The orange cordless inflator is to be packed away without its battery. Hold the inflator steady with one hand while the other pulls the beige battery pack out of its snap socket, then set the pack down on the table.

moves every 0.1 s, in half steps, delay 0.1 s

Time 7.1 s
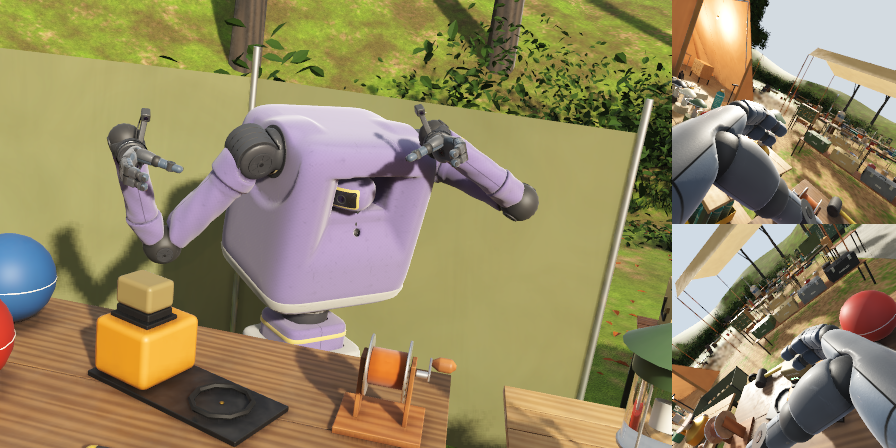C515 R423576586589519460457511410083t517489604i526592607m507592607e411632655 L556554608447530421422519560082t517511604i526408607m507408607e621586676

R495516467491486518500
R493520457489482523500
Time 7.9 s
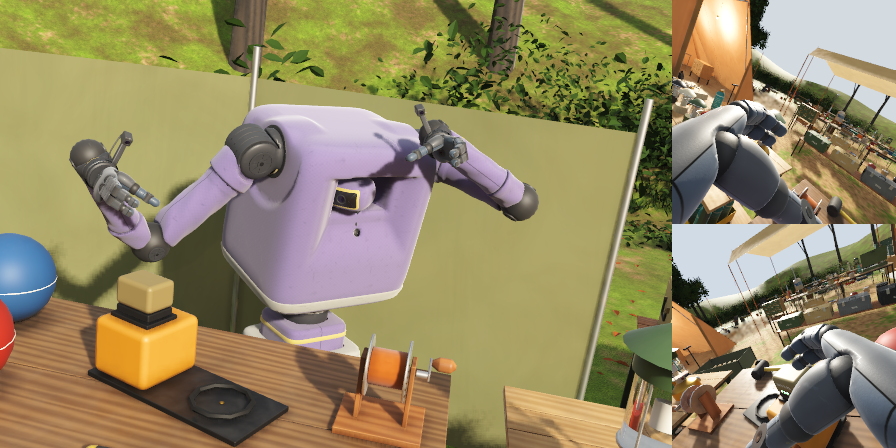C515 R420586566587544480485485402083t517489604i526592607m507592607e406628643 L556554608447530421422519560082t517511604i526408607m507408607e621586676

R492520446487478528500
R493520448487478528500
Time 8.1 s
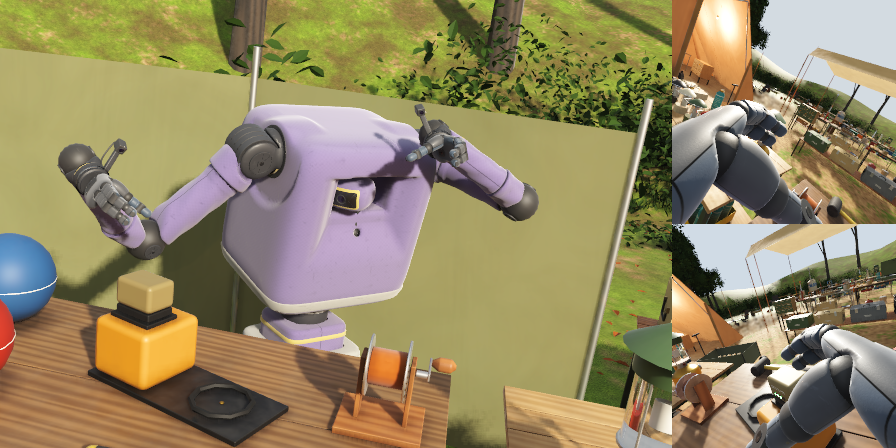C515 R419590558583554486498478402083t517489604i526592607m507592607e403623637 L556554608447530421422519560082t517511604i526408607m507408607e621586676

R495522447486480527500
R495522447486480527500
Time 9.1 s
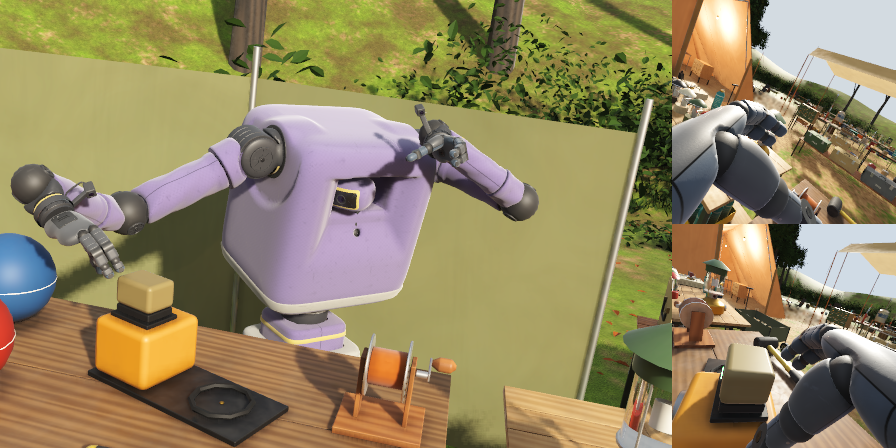C515 R415607529550587497551468420083t517489604i526592607m507592607e400601612 L556554608447530421422519560082t517511604i526408607m507408607e621586676

R500530453486480527500
R500532458487480524500
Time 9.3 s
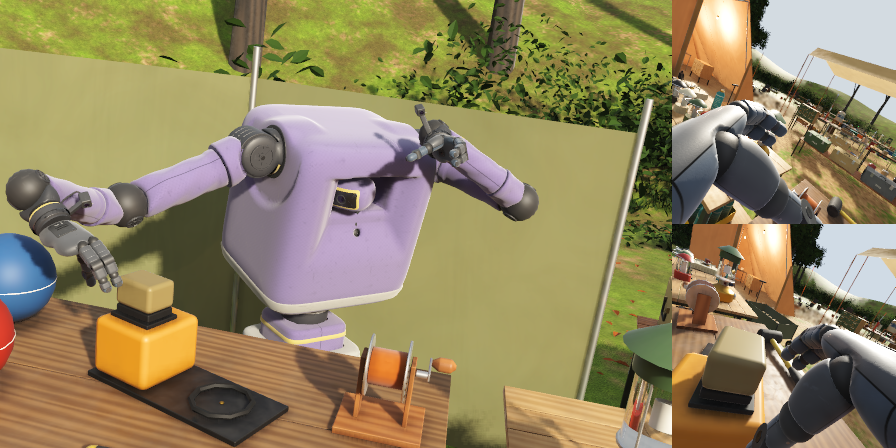C515 R415611523541591497561470426083t517489604i526592607m507592607e401595608 L556554608447530421422519560082t517511604i526408607m507408607e621586676

R499528465488482521500
R498524472489486519500
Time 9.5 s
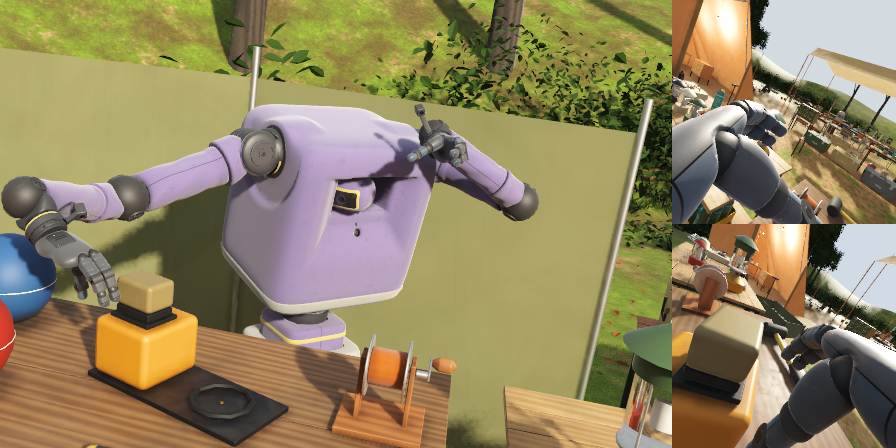C515 R415615519534594495568472432083t517489604i526592607m507592607e403591603 L556554608447530421422519560082t517511604i526408607m507408607e621586676

R499520480492488515500 L500498504
R503516488494490512500
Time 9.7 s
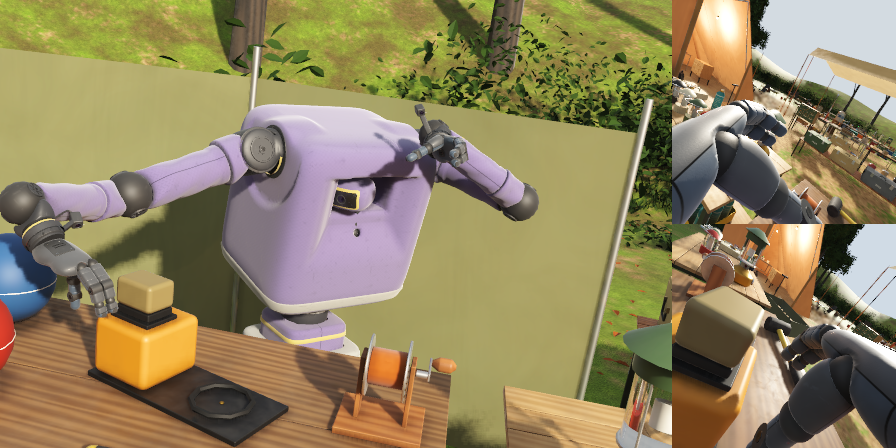C515 R414617516529596494573474436083t517489604i526592607m507592607e406589599 L556554608447530421422519560082t517511604i526408607m507408607e621586676

R504510494497494508500
hold
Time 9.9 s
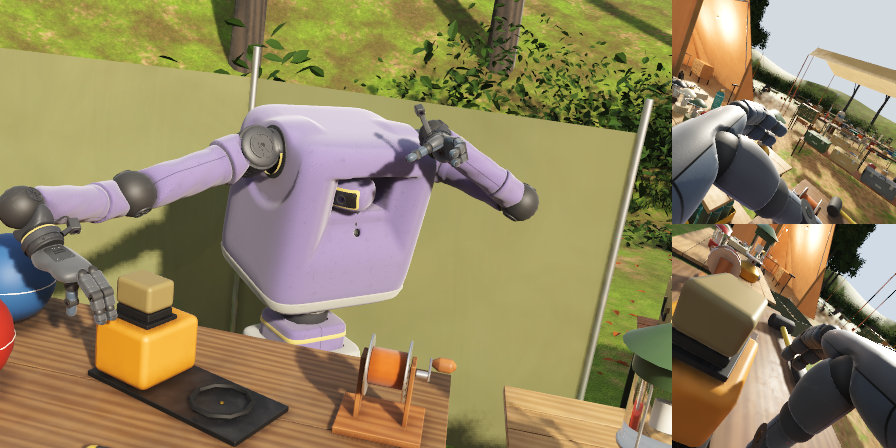C515 R414619515526596493575475439083t517489604i526592607m507592607e408588597 L556554608447530421422519560082t517511604i526408607m507408607e621586676

R502496504
hold
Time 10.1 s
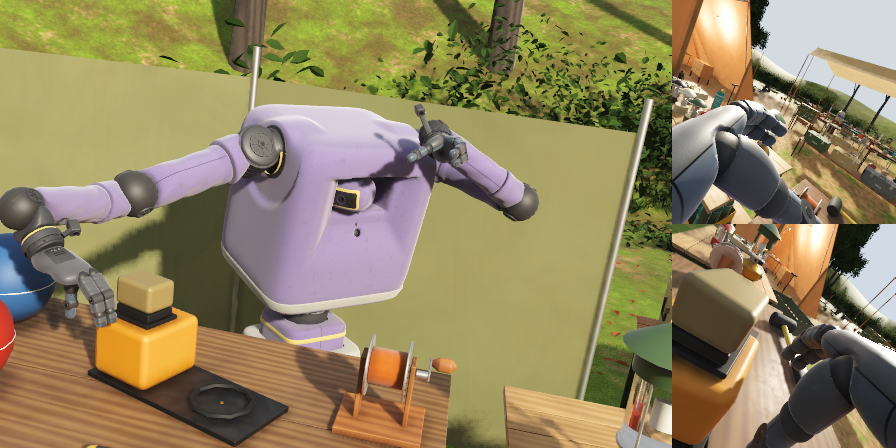C515 R414619514526596493575476439083t517489604i526592607m507592607e408588597 L556554608447530421422519560082t517511604i526408607m507408607e621586676

hold
R503510507
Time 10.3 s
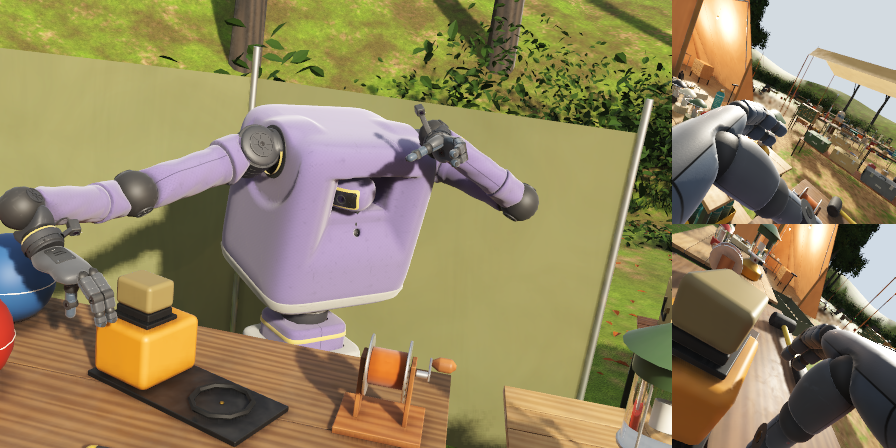C515 R414619514526596493575476439083t517489604i526592607m507592607e408588597 L556554608447530421422519560082t517511604i526408607m507408607e621586676

R507530510498502501500
R510542511
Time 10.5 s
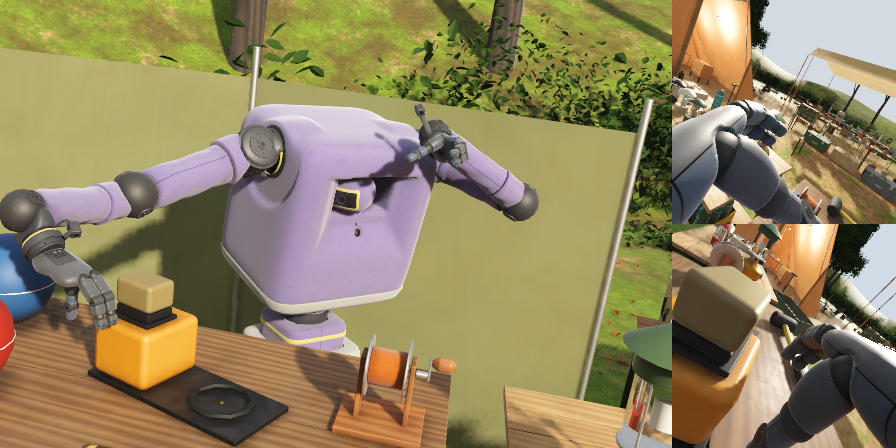C515 R415622515525596493575476439083t517489604i526592607m507592607e407590599 L556554608447530421422519560082t517511604i526408607m507408607e621586676

R509544514
R510534515
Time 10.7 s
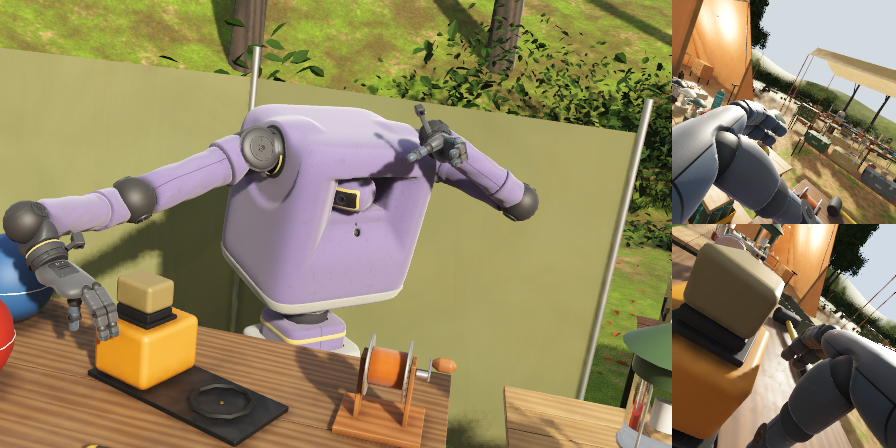C515 R416628516525596493575476438083t517489604i526592607m507592607e407593600 L556554608447530421422519560082t517511604i526408607m507408607e621586676

R511520519
R511508519
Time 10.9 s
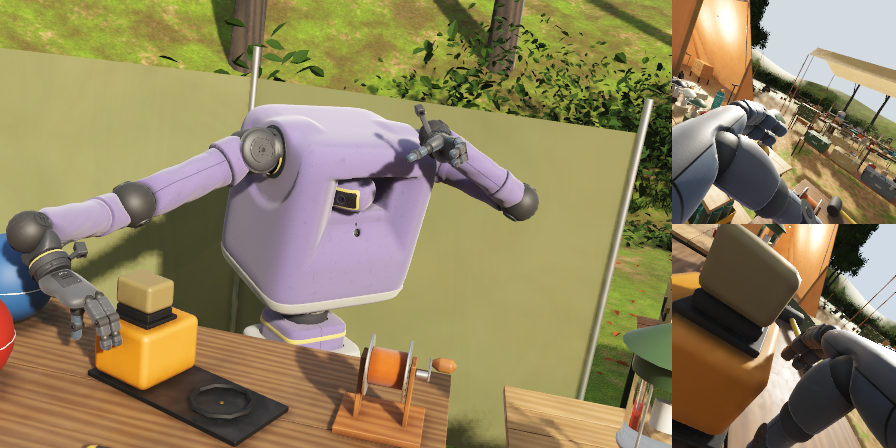C515 R416630517525596493575476438083t517489604i526592607m507592607e406595601 L556554608447530421422519560082t517511604i526408607m507408607e621586676

R510500515
R509496514
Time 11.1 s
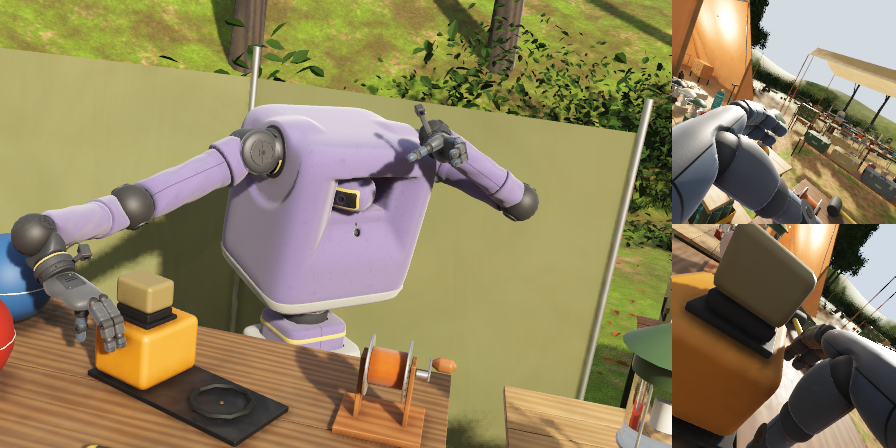C515 R418631519525596493575476438083t517489604i526592607m507592607e405597604 L556554608447530421422519560082t517511604i526408607m507408607e621586676

R508496512
R511496513
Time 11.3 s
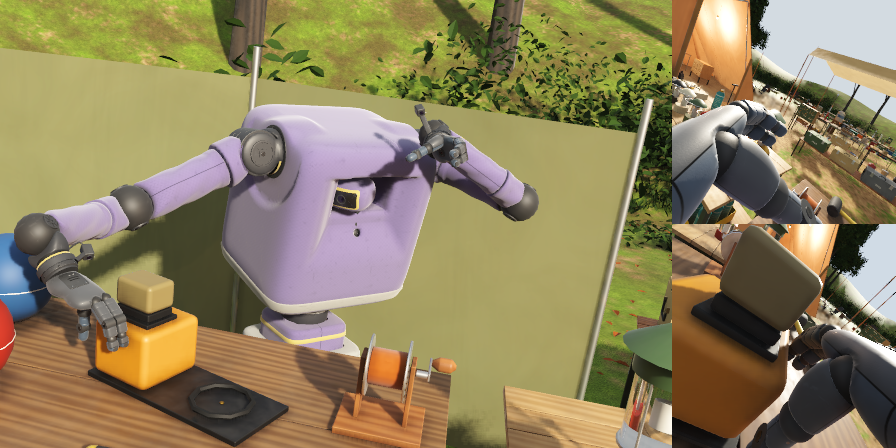C515 R418631519525596492574476438083t517489604i526592607m507592607e404598606 L556554608447530421422519560082t517511604i526408607m507408607e621586676

R511496514
R513496518
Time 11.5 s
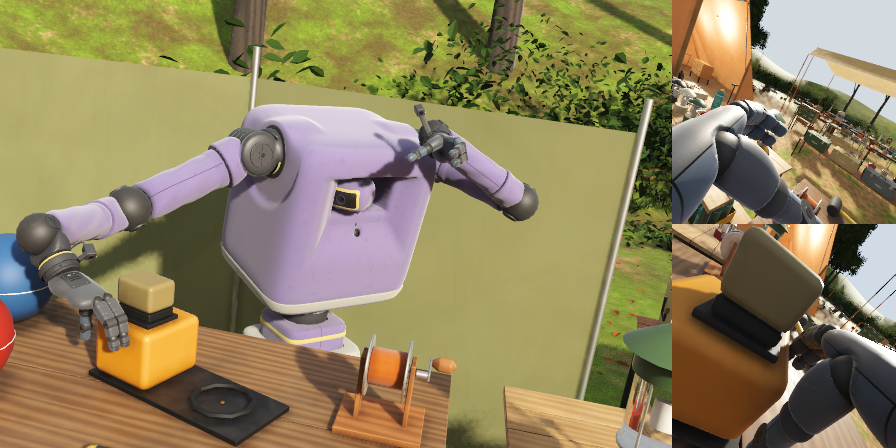C515 R419631520525596492574475437083t517489604i526592607m507592607e403599607 L556554608447530421422519560082t517511604i526408607m507408607e621586676

R516496519
R519496522
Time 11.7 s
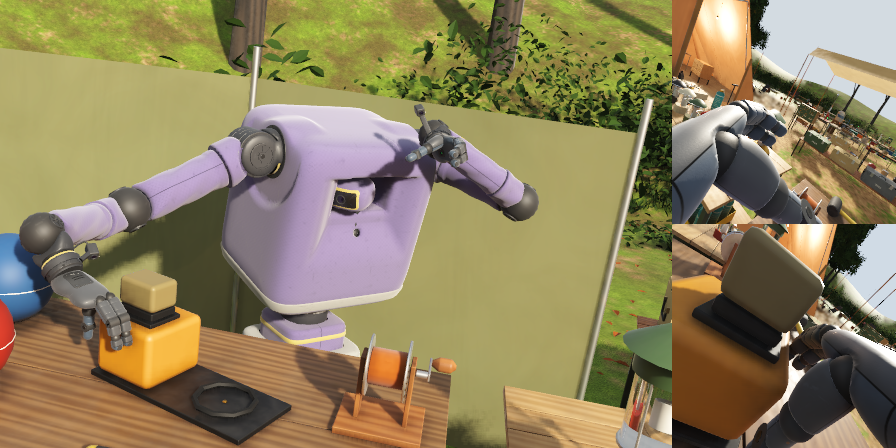C515 R420631521525596492574476437083t517489604i526592606m507592606e402600609 L556554608447530421422519560082t517511604i526408607m507408607e621586676

R518496524
R518496523498496501500
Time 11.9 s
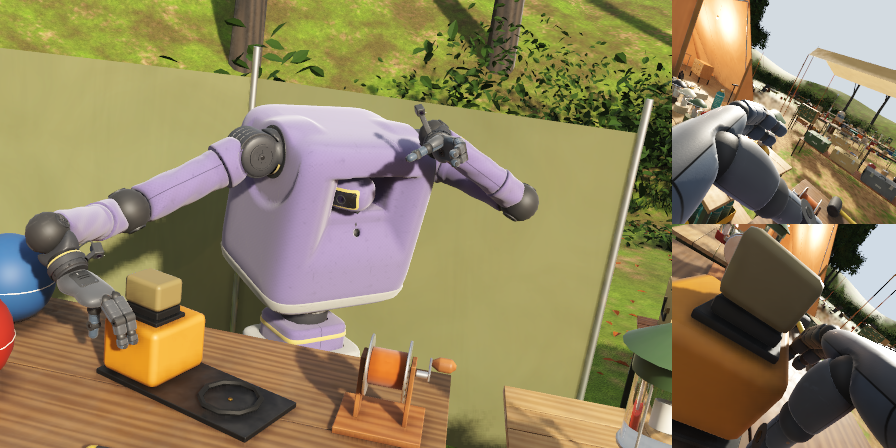C515 R422631523525596492574476437083t517489604i526592607m507592607e401601611 L556554608447530421422519560082t517511604i526408607m507408607e621586676

R518496523e492506515
R520496524500494500500
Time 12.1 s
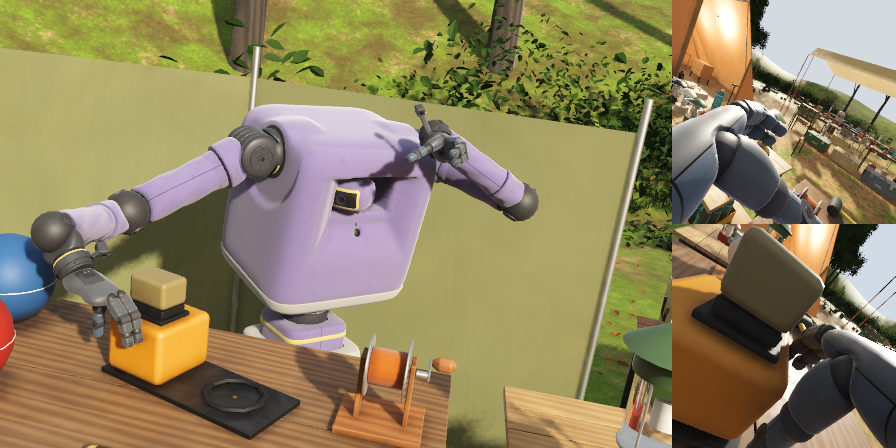C515 R423631525525596492574476438083t517489604i526592607m507592607e400602613 L556554608447530421422519560082t517511604i526408607m507408607e621586676

R520496524
R520498524
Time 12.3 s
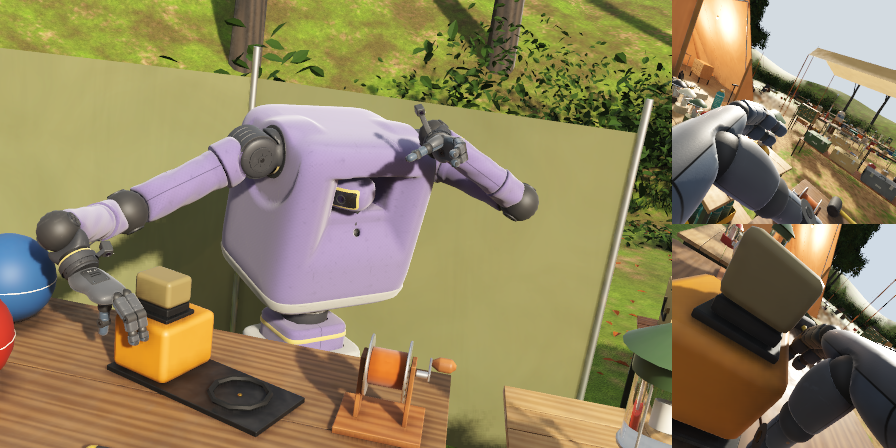C515 R425631527525596493575476439083t517489604i526592607m507592607e400603614 L556554608447530421422519560082t517511604i526408607m507408607e621586676

R518498524499496498500
R518496524
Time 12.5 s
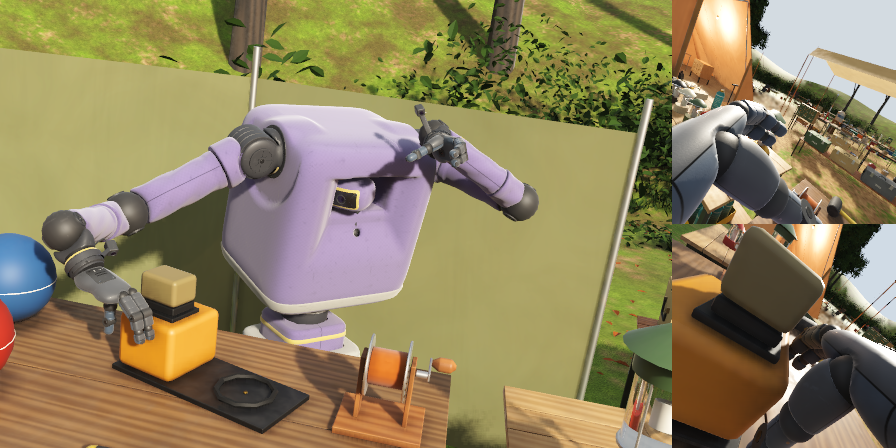C515 R427631529526596493575475439083t517489604i526592606m507592606e399605616 L556554608447530421422519560082t517511604i526408607m507408607e621586676

R518496524500496500500
R518496524
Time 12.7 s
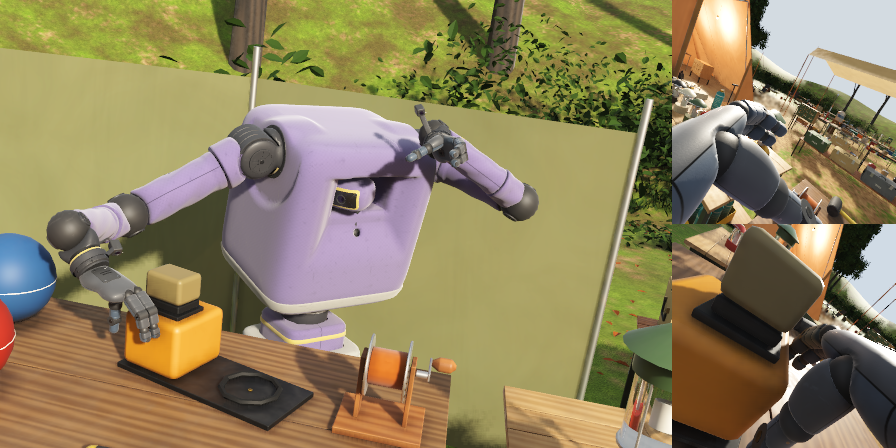C515 R428631531526596493576475439083t517489604i526592607m507592607e399605617 L556554608447530421422519560082t517511604i526408607m507408607e621586676

R518496524498496501500
R520498524500494500500
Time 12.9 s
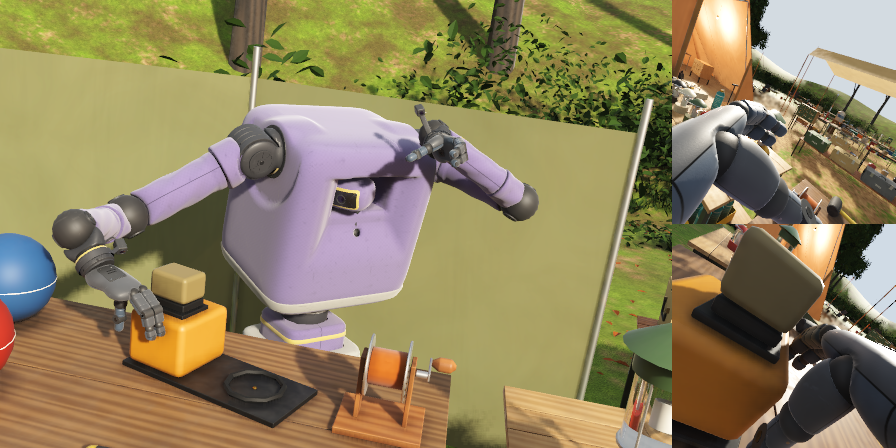C515 R430631533526596493576475440083t517489604i526592606m507592606e399607620 L556554608447530421422519560082t517511604i526408607m507408607e621586676

R519498522
R519498522500496500500
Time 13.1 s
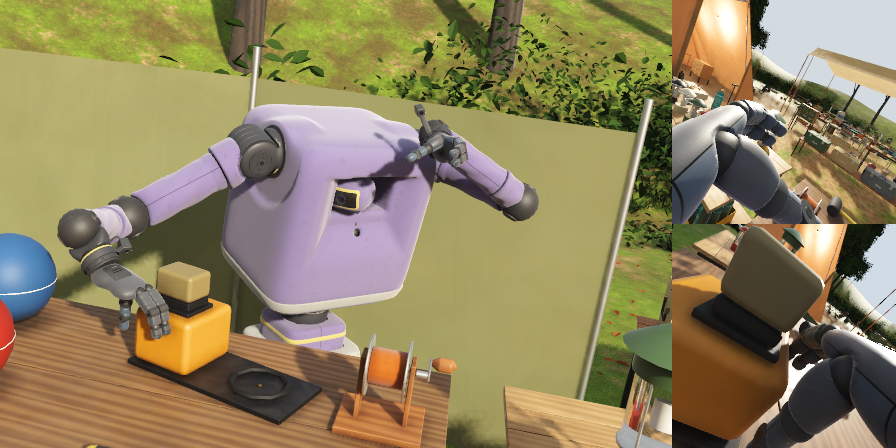C515 R432631535526596493577475441083t517489604i526592606m507592607e399608621 L556554608447530421422519560082t517511604i526408607m507408607e621586676

R518498524
R518496524498494501500
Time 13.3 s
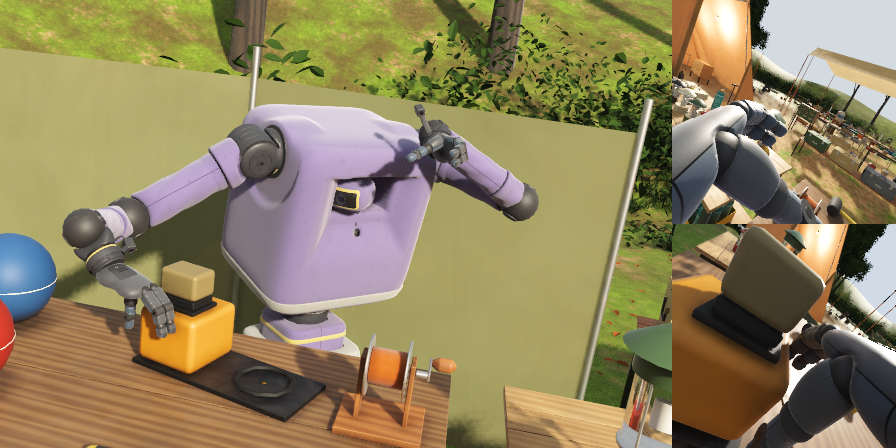C515 R434631537526596493577475441083t517489604i526592606m507592606e398609623 L556554608447530421422519560082t517511604i526408607m507408607e621586676

R518496524
R520498524500496500500
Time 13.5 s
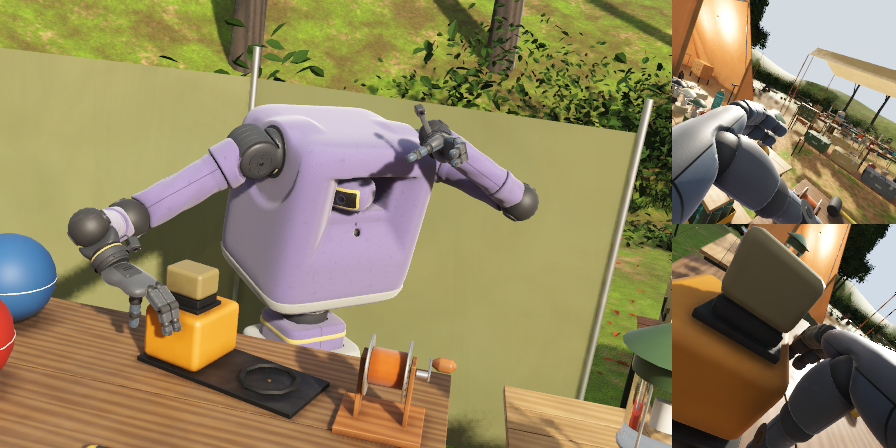C515 R435631539526596493578475442083t517489604i526592606m507592606e398610624 L556554608447530421422519560082t517511604i526408607m507408607e621586676

R520498524500496500500
R519498522500494500500
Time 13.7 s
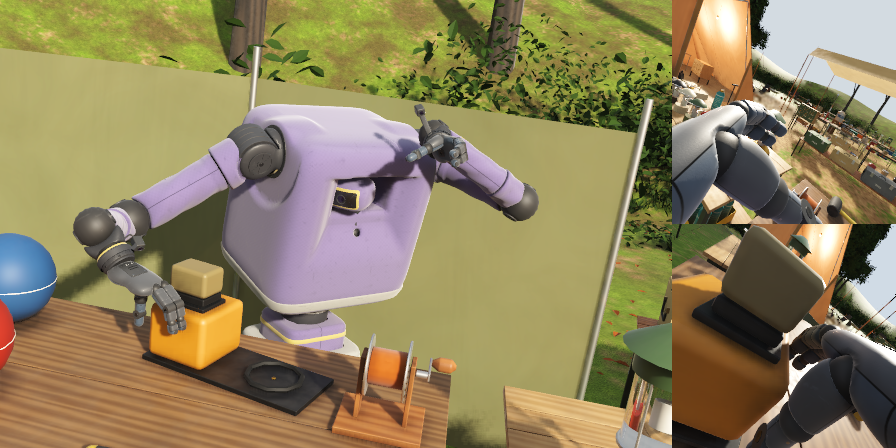C515 R437631541526596493578475443083t517489604i526592606m507592606e398611625 L556554608447530421422519560082t517511604i526408607m507408607e621586676

R519498522
R518498523
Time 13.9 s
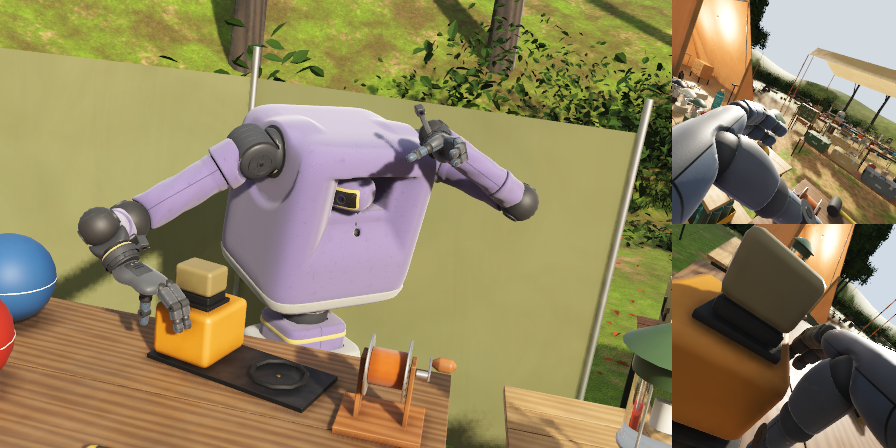C515 R439631543527596494579475444083t517489604i526592606m507592606e398612627 L556554608447530421422519560082t517511604i526408607m507408607e621586676

R518498524501494502500e495500509
R520498524e496498506
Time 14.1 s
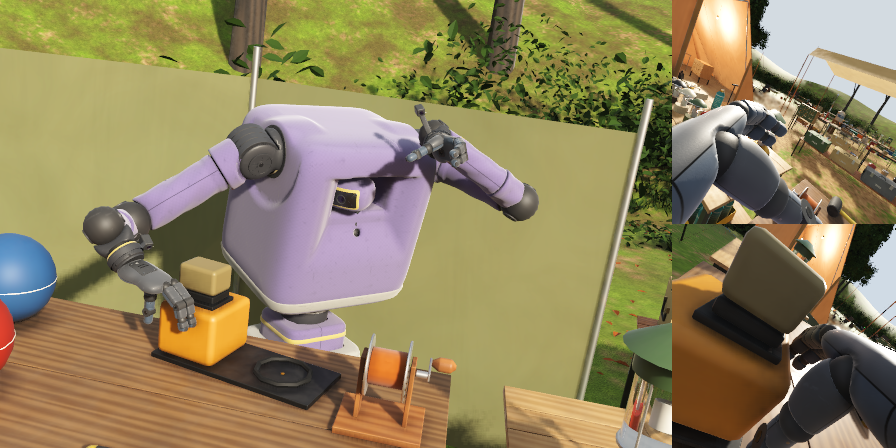C515 R440631545526596494579475444083t517489604i526592606m507592606e398612628 L556554608447530421422519560082t517511604i526408607m507408607e621586676

R520498524500494500500e499502507
R519498522
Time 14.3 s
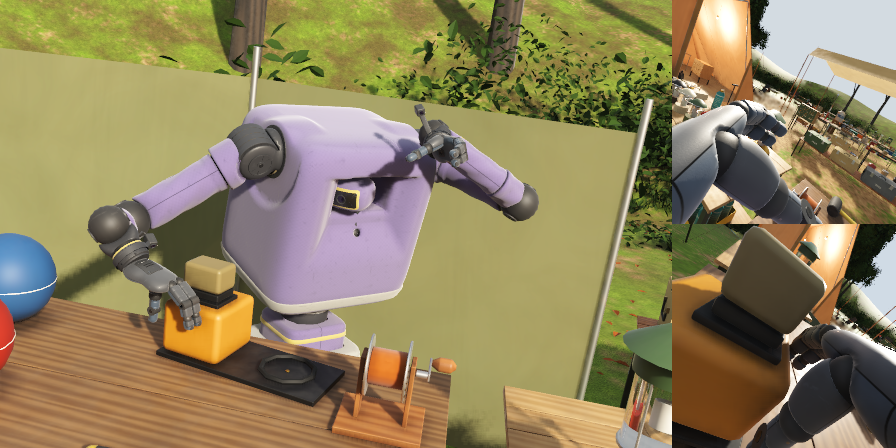C515 R442631547526596495580475445083t517489604i526592606m507592606e398612629 L556554608447530421422519560082t517511604i526408607m507408607e621586676

R519498522500496500500
R518498523500494500500i500499500
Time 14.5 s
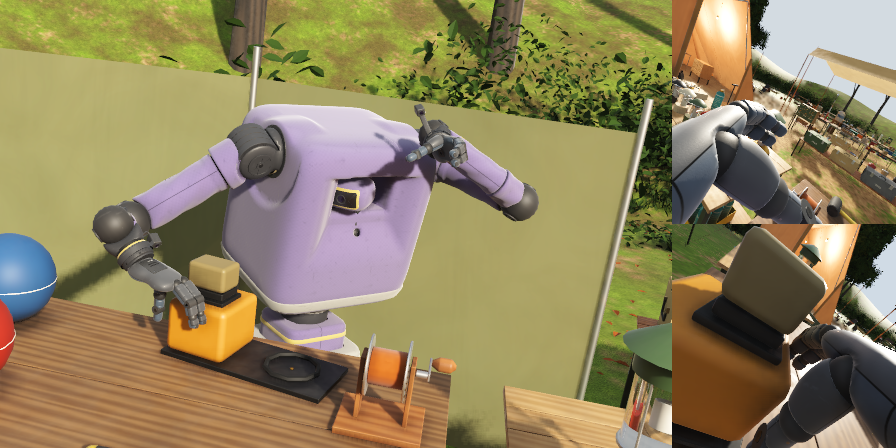C515 R444631549527596495580475446083t517489604i526592606m507592606e398613630 L556554608447530421422519560082t517511604i526408607m507408607e621586676

R518498524
R520498524498494501500
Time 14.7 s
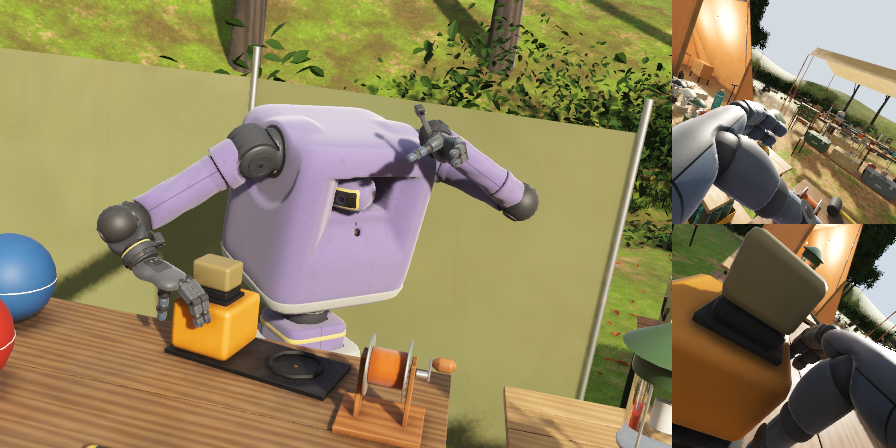C515 R446631551527596495581475447083t517489604i526592606m507592606e398614631 L556554608447530421422519560082t517511604i526408607m507408607e621586676

R520498524
R517498521501494502500
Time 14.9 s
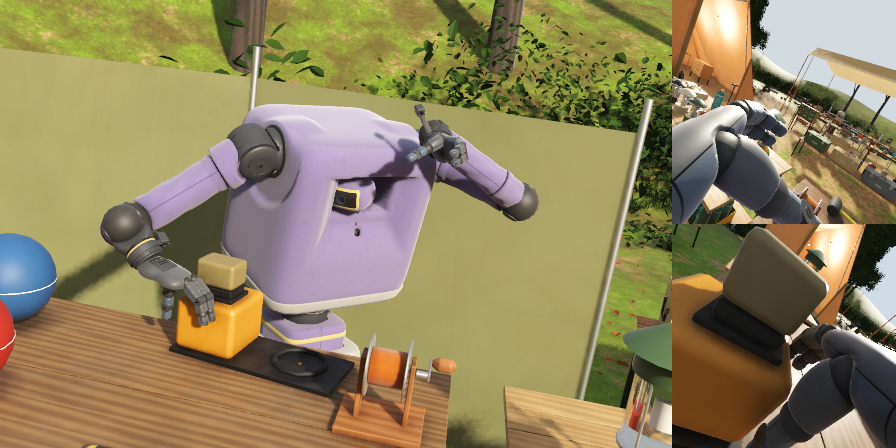C515 R448631553527596495581475448083t517489604i526592606m507592606e398614633 L556554608447530421422519560082t517511604i526408607m507408607e621586676

R513498518
R507498505
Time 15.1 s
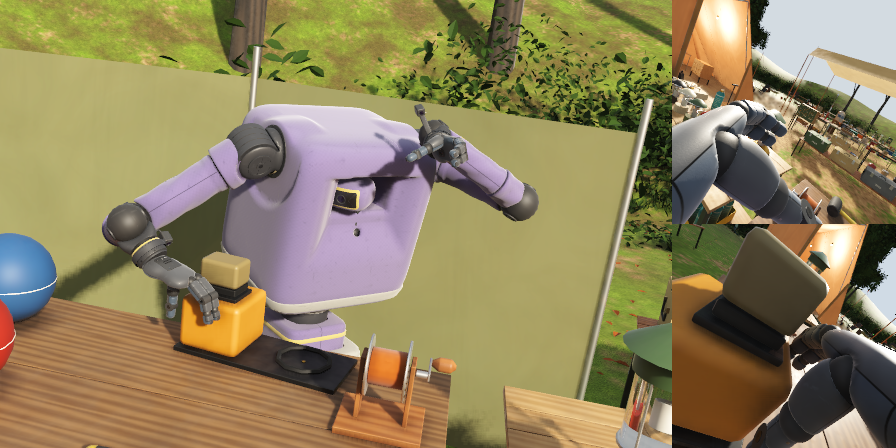C515 R449631554526596496582475449083t517489604i526592606m507592606e398614633 L556554608447530421422519560082t517511604i526408607m507408607e621586676

R499496489
R493480481
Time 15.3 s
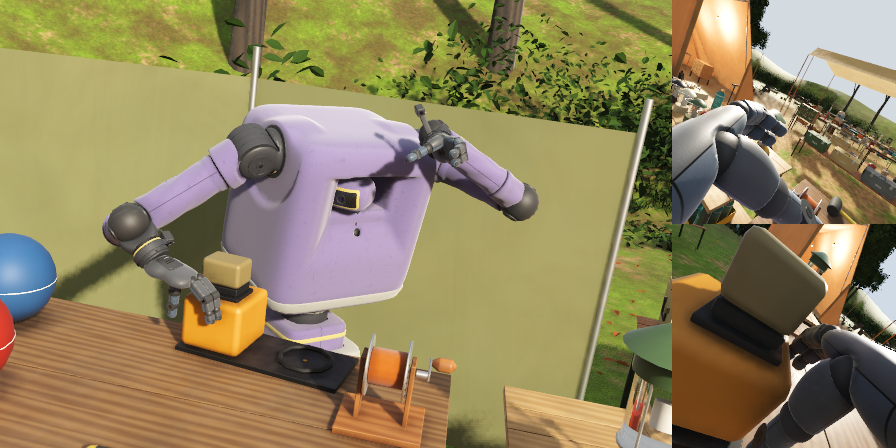C515 R449631553526596496582475449083t517489604i526592606m507592606e398614632 L556554608447530421422519560082t517511604i526408607m507408607e621586676

R491460482
R494448487
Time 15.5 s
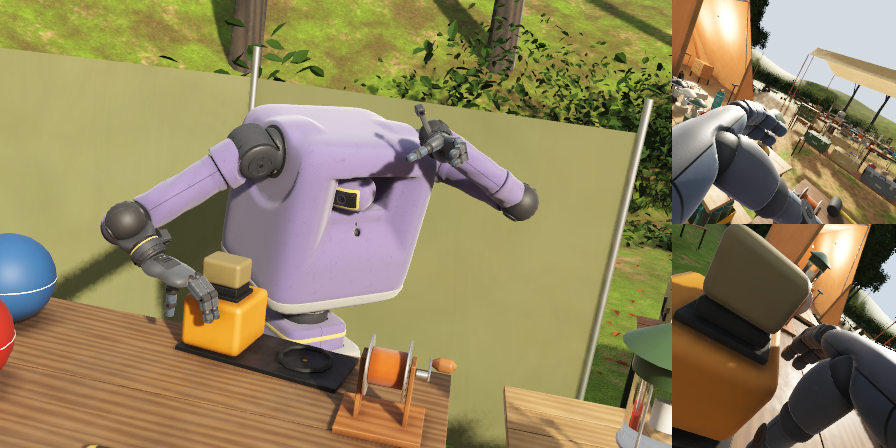C515 R448627551526596496583475449083t517489604i526592606m507592606e397612629 L556554608447530421422519560082t517511604i526408607m507408607e621586676

R497448493
R498456496
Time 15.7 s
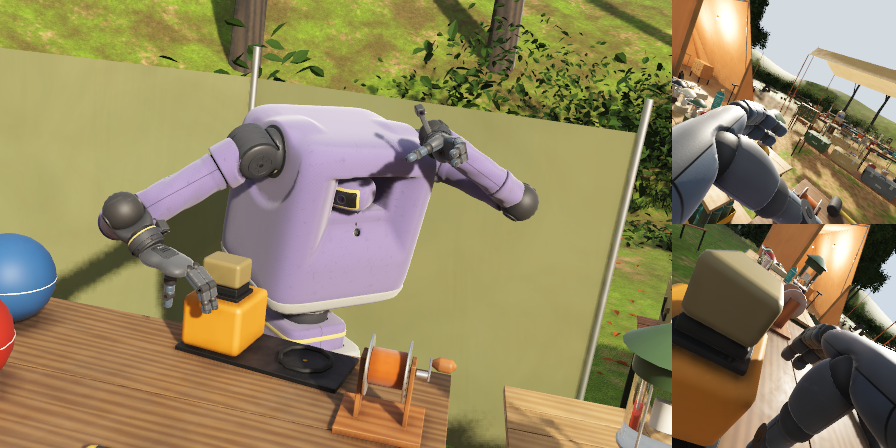C515 R447622550526596496583476449083t517489604i526592606m507592606e397610627 L556554608447530421422519560082t517511604i526408607m507408607e621586676

R499466498
R500478500
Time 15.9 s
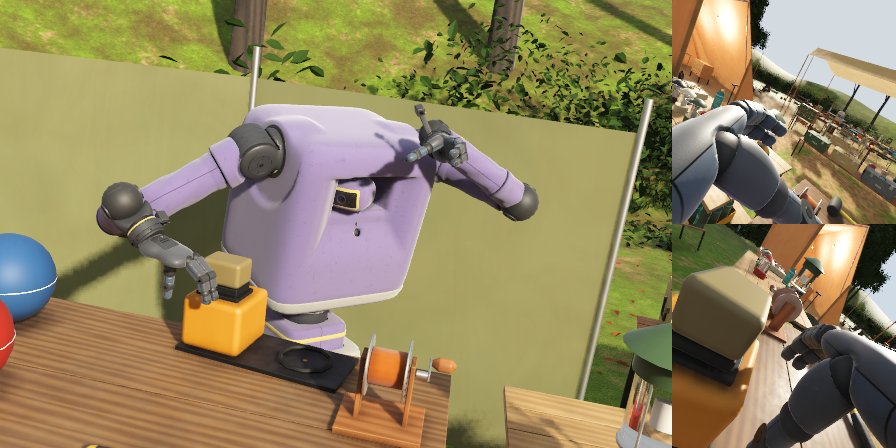C515 R447618549526596496583476449083t517489604i526592606m507592606e396608625 L556554608447530421422519560082t517511604i526408607m507408607e621586676

hold
hold
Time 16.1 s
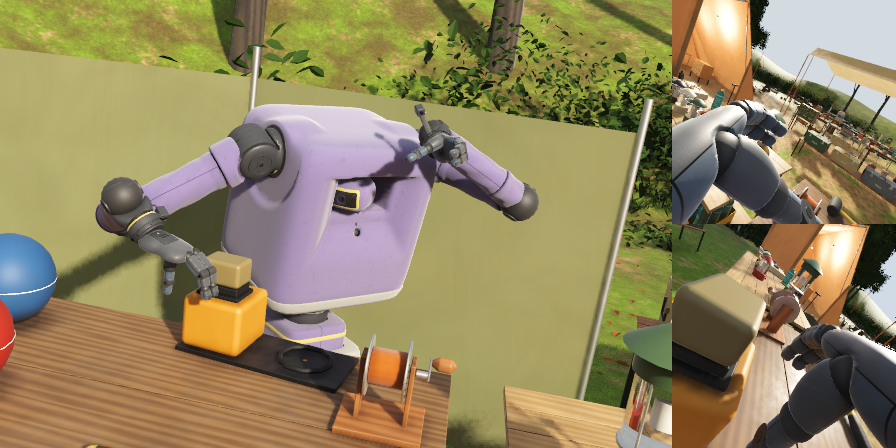C515 R447617549526596496583476449083t517489604i526592606m507592606e396608625 L556554608447530421422519560082t517511604i526408607m507408607e621586676

R499496503
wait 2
R500494504
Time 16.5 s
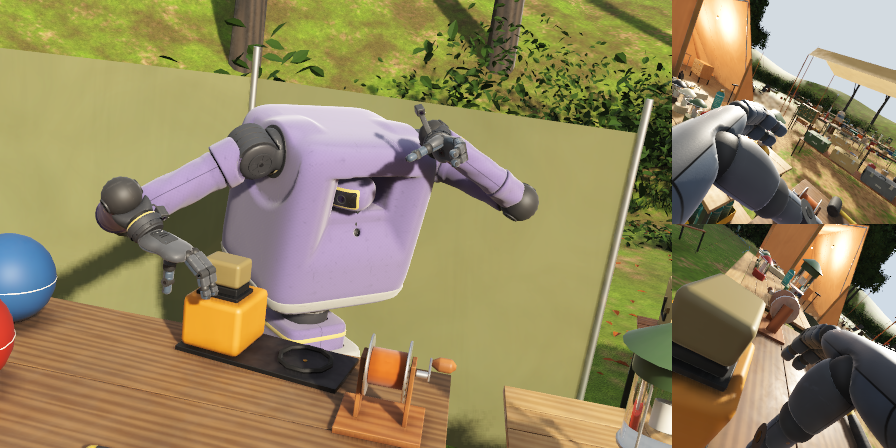C515 R447617549526596496583476449083t517489604i526592606m507592606e396608625 L556554608447530421422519560082t517511604i526408607m507408607e621586676

hold
hold
